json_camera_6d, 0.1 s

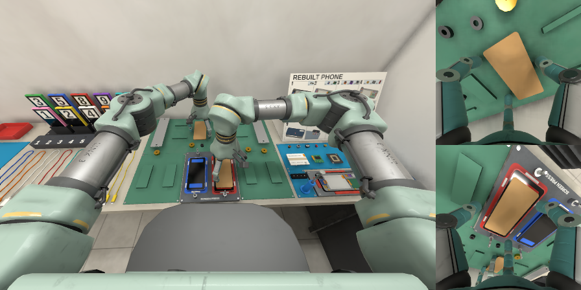R 24 76 538, 0 66 75, -100 6 -4, 103, tips 0 -59 146, 52 30 146, -52 30 146. L -75 -79 734, 0 66 75, -100 3 -3, 101, tips 0 59 147, 51 -29 147, -51 -29 147. Base. Head 0 48. Camera 518, 0 -67 -75
{"right": {"position": [0.024, 0.076, 0.538], "rotation": [0.071, 0.746, -0.662, -0.997, 0.056, -0.044], "gripper": 0.103, "thumb": [0.000, -0.059, 0.146], "index": [0.052, 0.030, 0.146], "middle": [-0.052, 0.030, 0.146]}, "left": {"position": [-0.075, -0.079, 0.734], "rotation": [0.038, 0.747, -0.664, -0.999, 0.028, -0.026], "gripper": 0.101, "thumb": [0.000, 0.059, 0.147], "index": [0.051, -0.029, 0.147], "middle": [-0.051, -0.029, 0.147]}, "base": [0.000, 0.000, 0.000], "head": [-0.001, 0.837]}

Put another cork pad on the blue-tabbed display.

{"right": {"position": [0.062, 0.030, 0.568], "rotation": [0.062, 0.747, -0.662, -0.998, 0.050, -0.038], "gripper": 0.103, "thumb": [0.000, -0.059, 0.146], "index": [0.051, 0.030, 0.146], "middle": [-0.052, 0.030, 0.146]}, "left": {"position": [-0.074, -0.076, 0.738], "rotation": [0.037, 0.748, -0.663, -0.999, 0.028, -0.025], "gripper": 0.102, "thumb": [0.000, 0.059, 0.147], "index": [0.051, -0.029, 0.147], "middle": [-0.051, -0.029, 0.147]}, "base": [0.000, 0.000, 0.000], "head": [0.000, 0.837]}
